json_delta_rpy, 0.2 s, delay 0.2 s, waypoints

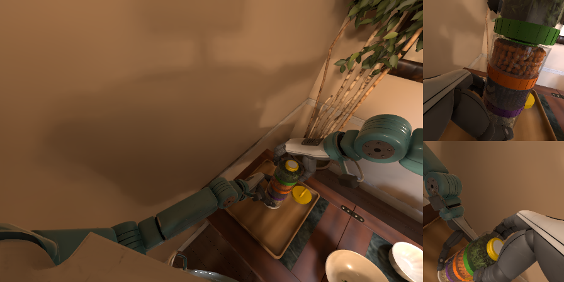R 438 -100 209, 0 0 -100, 49 87 0, 60, tips 15 7 124, 21 83 125, 4 82 125. L 436 -95 51, 0 -79 -62, -100 0 0, 61, tips 15 -10 125, 21 -86 125, 4 -86 125. Base. Camera 100 25 623, 65 22 -72, 31 -95 0

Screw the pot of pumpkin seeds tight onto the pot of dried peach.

{"right": {"position": {"x": 0.9, "y": 0.3, "z": -2.0}, "rotation": {"roll": -0.2, "pitch": 0.1, "yaw": -43.5}, "grip": 0.47, "thumb": {"thumb_x": 2.0, "thumb_y": 26.2, "thumb_z": -3.0}, "index": {"index_x": -0.8, "index_y": -17.0, "index_z": -2.1}, "middle": {"middle_x": 0.5, "middle_y": -8.1, "middle_z": -1.2}}, "left": {"position": {"x": 0.0, "y": 0.6, "z": 0.7}, "rotation": {"roll": -0.1, "pitch": 0.0, "yaw": 0.1}, "grip": 0.49, "thumb": {"thumb_x": 2.0, "thumb_y": -31.0, "thumb_z": -5.1}, "index": {"index_x": -0.9, "index_y": 21.1, "index_z": -2.1}, "middle": {"middle_x": 0.5, "middle_y": 11.1, "middle_z": -1.4}}, "base": {"forward": 0.5, "left": 0.4, "turn_left": 0.0}}
